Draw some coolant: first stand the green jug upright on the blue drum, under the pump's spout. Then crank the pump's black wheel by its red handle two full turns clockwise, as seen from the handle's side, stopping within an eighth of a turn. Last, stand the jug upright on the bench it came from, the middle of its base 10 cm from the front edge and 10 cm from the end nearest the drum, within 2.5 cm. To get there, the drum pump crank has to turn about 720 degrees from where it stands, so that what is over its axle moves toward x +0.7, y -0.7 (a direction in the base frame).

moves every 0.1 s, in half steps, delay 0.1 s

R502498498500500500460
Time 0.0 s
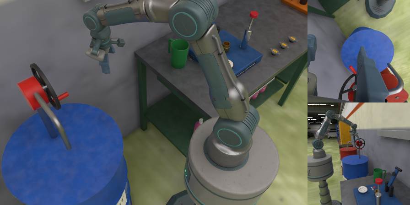C550 R455709463499600500489500401090e531610416

R509500505500500502460
R521506517501502504460
R540514534503504506466
R555522549503506508500
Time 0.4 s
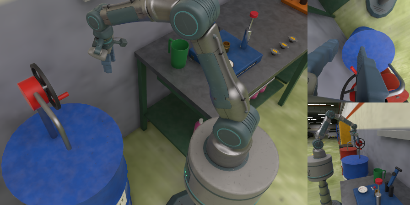C550 R456710465498600500489500401050e532609417

R565526562504508510500
R573528569504508511500
R575530570506508511500
R575532570506508511500
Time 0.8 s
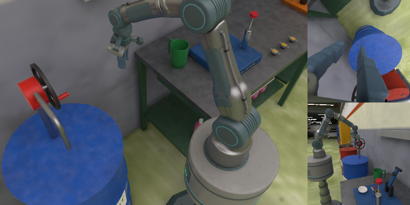C550 R469716478492600503484501401035e538608421

R573532571506508509500
R573530573506508509500
R575530572506508511500
R575532570506508511500
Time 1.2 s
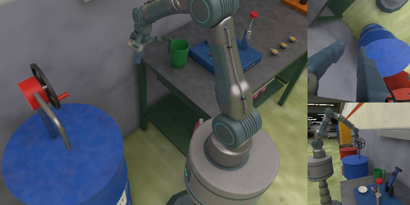C550 R487724496483598507477503403035e544608427

R575530570506508509500
R573530571506508509500
R575532572506508511500
R575530572506508511500
